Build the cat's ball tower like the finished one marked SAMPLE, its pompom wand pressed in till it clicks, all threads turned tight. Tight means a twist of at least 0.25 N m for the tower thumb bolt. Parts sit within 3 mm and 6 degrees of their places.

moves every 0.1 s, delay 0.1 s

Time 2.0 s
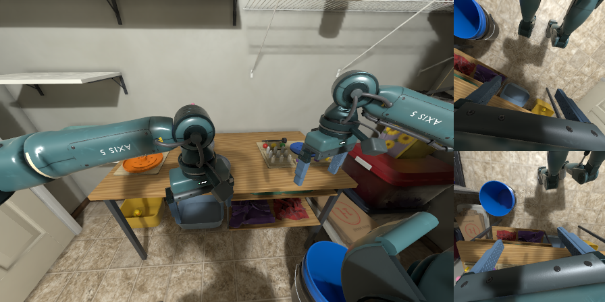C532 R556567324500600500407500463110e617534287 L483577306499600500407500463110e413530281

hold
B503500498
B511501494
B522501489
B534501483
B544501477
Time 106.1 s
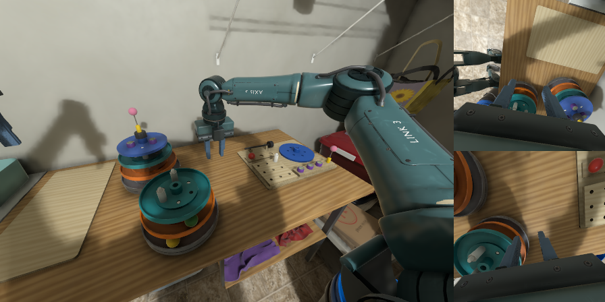C532 R489573358497600507593500537035e560514324 L398533303500600500463500593054e380501234

R544512527502500500500
R545513528502500500500
R545513528502500501500
R544513528502500501500
R544513528502500501500
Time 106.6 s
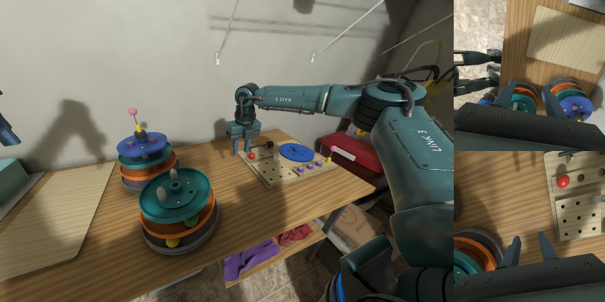C532 R513579373496599510593500538035e575520322 L398533303500600500463500593054e380501234

R545512528502500500500e517508494
R545512528502500500500e514508495
R544511527503500501500e513509496
R544513527e510510497
R543513527502501501500
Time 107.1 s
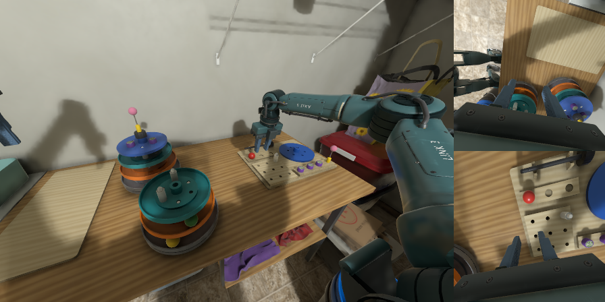C532 R536586387494599513593500538035e584525319 L398533303500600500463500593054e380501234

R542514527
R536515522502500500500
R524515515
R513511509
R505506504501500500500
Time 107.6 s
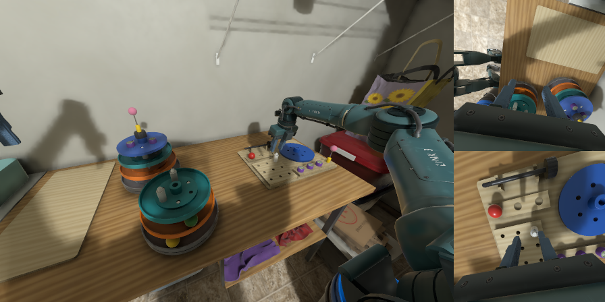C532 R555593399493599516593500538035e585531320 L398533303500600500463500593054e380501234

hold
hold
hold
hold
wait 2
R500509499
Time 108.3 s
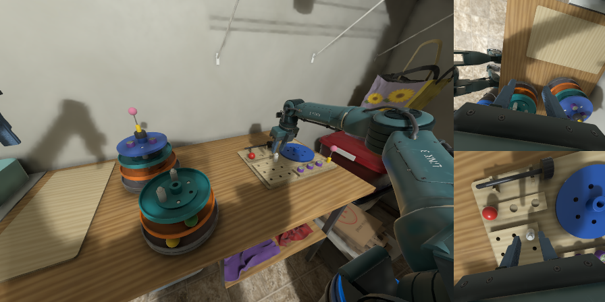C532 R557595400493598517593500538035e585532320 L398533303500600500463500593054e380501234

R501517498
R501520499
R501516500
R500510500
hold
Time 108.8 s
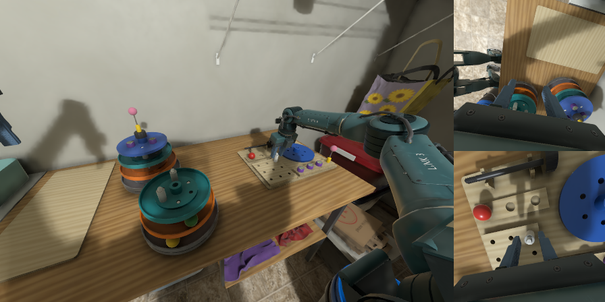C532 R557602399493598517593500538035e585535320 L398533303500600500463500593054e380501234

hold
hold
R500500500500500500478
hold
hold
hold
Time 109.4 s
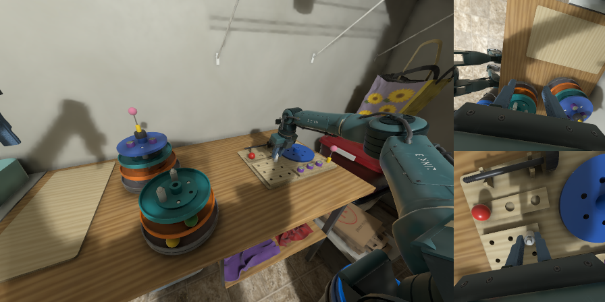C532 R557603399493598517593500538019e585535320 L398533303500600500463500593054e380501234

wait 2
R499494499
R497485497
R488478490
R475478479
R465481470
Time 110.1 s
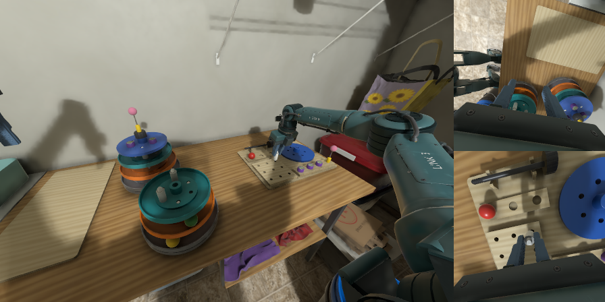C532 R556599399493598517593500538018e586533319 L398533303500600500463500593054e380501234

R462483466e506487495
R460484465e502485496
R460485466
R460486465
R459485465
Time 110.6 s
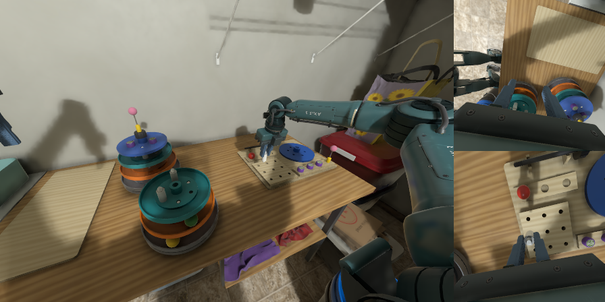C532 R536588381494598517593500537018e589526316 L398533303500600500463500593054e380501234

R460485466
R460485466
R460486466
R460485465e479484506
R460485465e477481505
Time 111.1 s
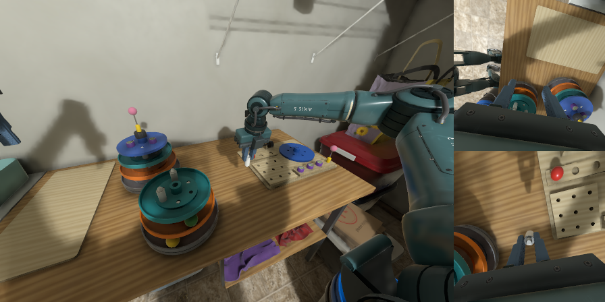C532 R515581363493598517593500537018e584520318 L398533303500600500463500593054e380501234

R460485465e474484506
R460486466e472486506
R461486466e470485505
R460485465e467484503
R460485466e465484502
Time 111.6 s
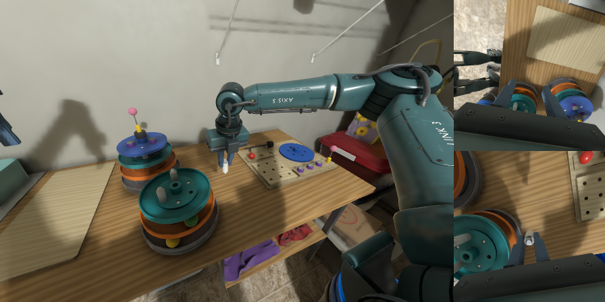C532 R493573345493598517593500537018e571512321 L398533303500600500463500593054e380501234

R460487466
R461490466
R468498472499500500500
R479508482
R490512492
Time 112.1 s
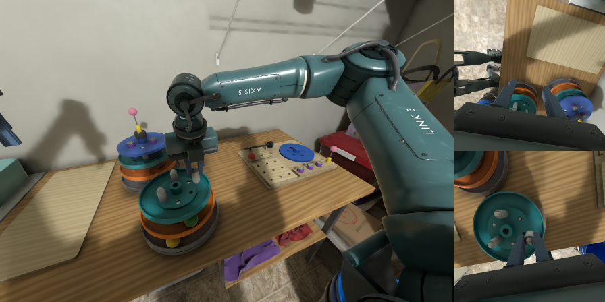C532 R474568328493598517593500537018e552505321 L398533303500600500463500593054e380501234

R497508497
hold
R500500500
hold
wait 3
R499505501
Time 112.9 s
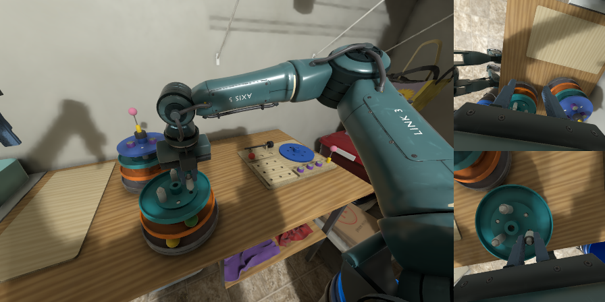C532 R471571326493598516593500537018e549506322 L398533303500600500463500593054e380501234

R499510502
R499512502
R500510500
R500508500
R500507500
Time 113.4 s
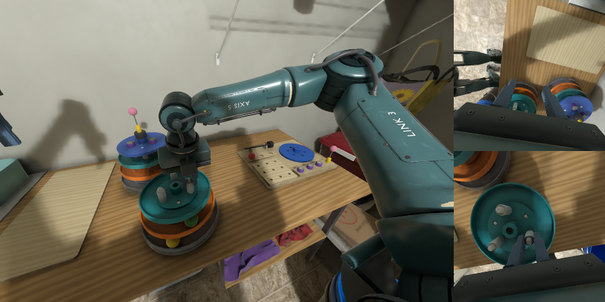C532 R471576326493598516593500537018e549508322 L398533303500600500463500593054e380501234

hold
hold
R500501500500500500527
hold
hold
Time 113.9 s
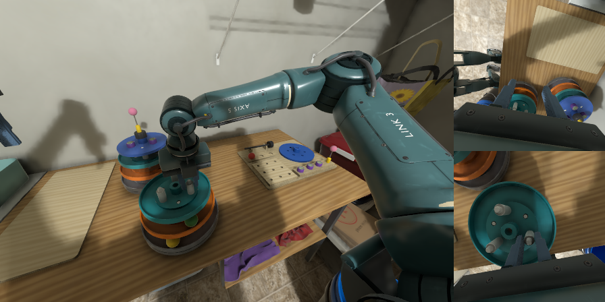C532 R471577326493598516593500538027e549509323 L398533303500600500463500593054e380501234

hold
hold
hold
R500498500
R500489500
R501480502
